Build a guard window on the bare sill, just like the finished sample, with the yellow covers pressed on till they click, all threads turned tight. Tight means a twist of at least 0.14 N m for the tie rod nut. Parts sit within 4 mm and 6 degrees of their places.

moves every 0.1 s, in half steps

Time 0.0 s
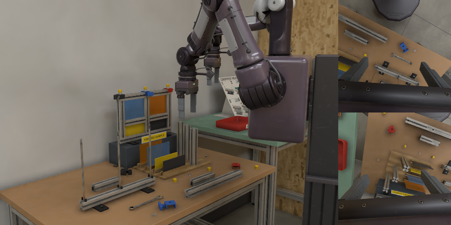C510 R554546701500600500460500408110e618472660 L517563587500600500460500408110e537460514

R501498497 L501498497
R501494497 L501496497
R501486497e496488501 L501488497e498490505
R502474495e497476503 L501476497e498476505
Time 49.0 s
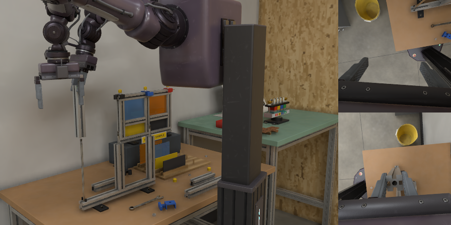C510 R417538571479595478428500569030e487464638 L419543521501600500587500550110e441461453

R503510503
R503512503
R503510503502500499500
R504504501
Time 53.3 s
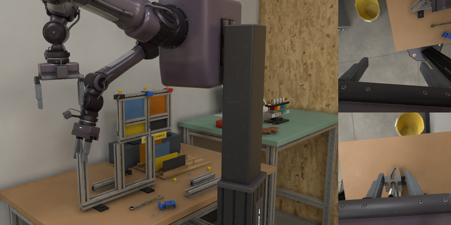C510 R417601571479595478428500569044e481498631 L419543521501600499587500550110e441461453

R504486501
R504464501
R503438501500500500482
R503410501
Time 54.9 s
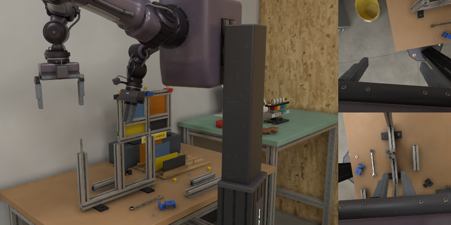C510 R456575615481596481428500570026e526478672 L419543521501600500587500550110e441461453

R585502591503500497500e607494522
R582502590e608504513
R578516585501502497500e606518506
R574534578501502497500e593530499
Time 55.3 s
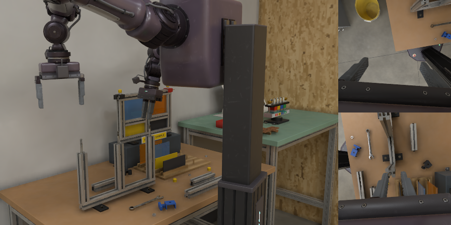C510 R474576635482597482428500570026e552479675 L419543522501600500587500550110e441461453

R569558571503500497500
R559576566
R555586561e530530494 Le498496505
R556588559502502499500e523528494
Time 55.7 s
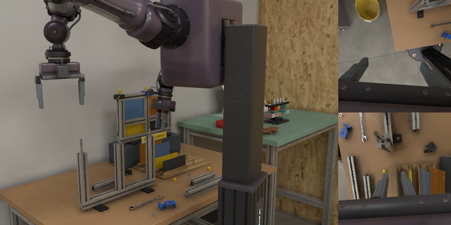C510 R490593653484597483428500570026e564486674 L419543522501600499587500550110e441461453

R558588558504502499500e513524495
R556588559e501526497
R549586551502500499500e484526501
R537580538
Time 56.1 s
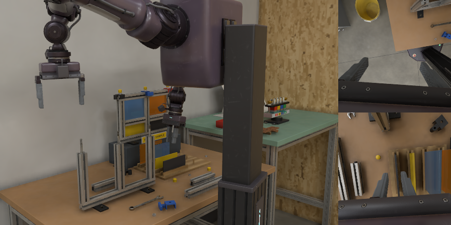C510 R502613666485598485429500570026e565492673 L419543522500600500587500550110e441461453

R523568524
R511552509
R503532501
hold
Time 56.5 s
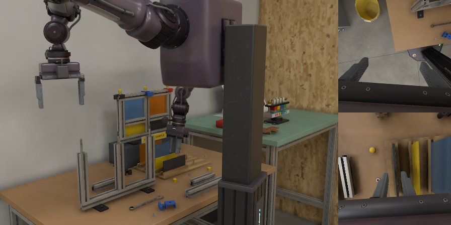C510 R505626669485598485429500570026e559496674 L419543522501600499587500550110e441461453

R501500497
hold
hold
hold
hold
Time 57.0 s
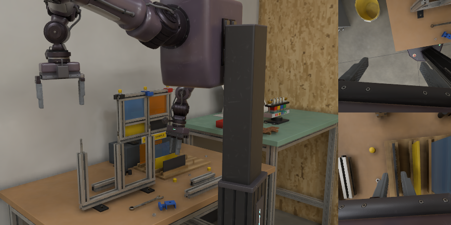C510 R505626669485598485429500570026e559497674 L419543522501600499587500550110e441461453

R499498496
hold
R499498498
hold
hold
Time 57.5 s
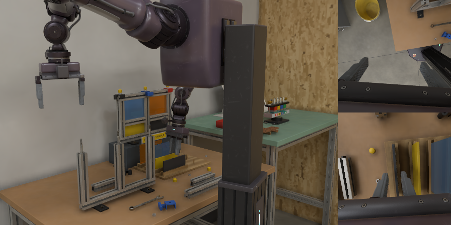C510 R504626669485598485429500570026e559497674 L419543522501600499587500550110e441461453

R500518500
R498538501502498499500
R500540500
R500530500
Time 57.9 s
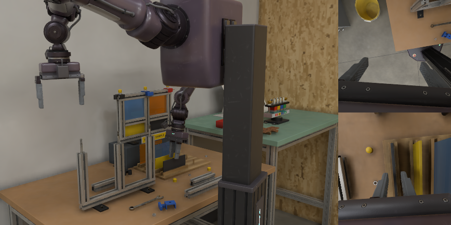C510 R504632669486598485428500570026e554500673 L419543522501600499587500550110e441461453

R501516497
hold
R502498499
R502498499500500500474
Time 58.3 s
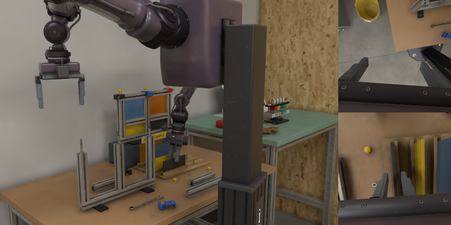C510 R504635669486598485428500570026e553502673 L419543522501600499587500550110e441461453

hold
R500500500
hold
hold
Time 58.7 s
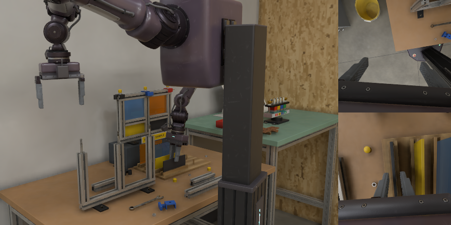C510 R504635669486598485428500570016e553502673 L419543522501600499587500550110e441461453

hold
hold
hold
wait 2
R501476497
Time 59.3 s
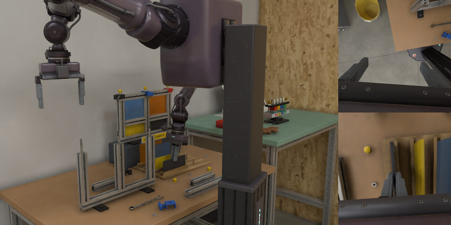C510 R504635669486598485428500570005e553502673 L419543522501600499587500550110e441461453

R501448497
R499418498
R499396498
R495384491
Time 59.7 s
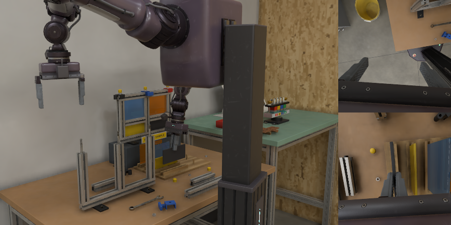C510 R504618669485598486429500570005e563493673 L419543522501600499587500550110e441461453

R486384479
R476388468
R469390460
R466390457
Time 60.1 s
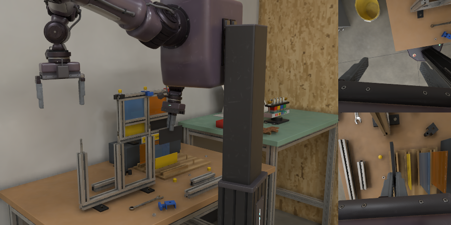C510 R499593663485598486428499570005e574487671 L419543522501600499586500550110e441461453

R465390455
R465392453
R461396450e472478510 Le499498503
R451414439
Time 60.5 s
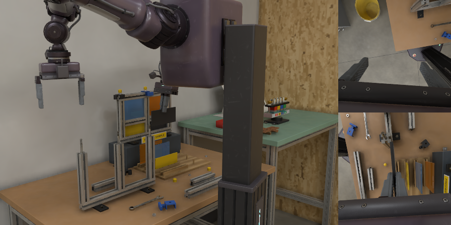C510 R491570653485598486428499570005e572484672 L419543522501600499586500550110e441461453

R440436424
R431464412
R425480407
R425486405e378478502
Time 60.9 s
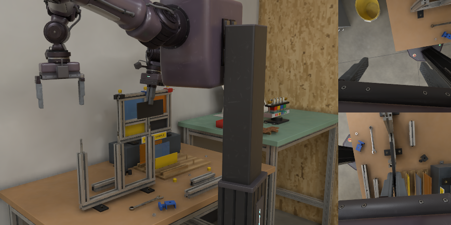C510 R476560635486598486428500570005e551479675 L419543522501600499587500550110e441461453

R428492409e378482491
R444522424e398502487
R462556445e423522486
R483570474e454530490
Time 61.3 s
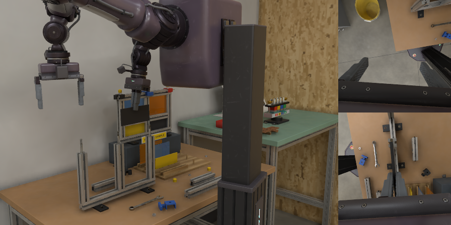C510 R462565618486598486428500570005e528479673 L419543521501600500586500550110e441461453

R498570494
R505556502
R506538504
R503520503
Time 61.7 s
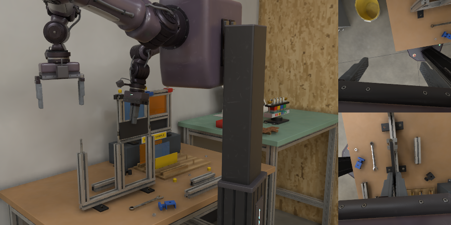C510 R462577617486598485428500570005e525485672 L419543522501600499587500550110e441461453

hold
hold
hold
hold
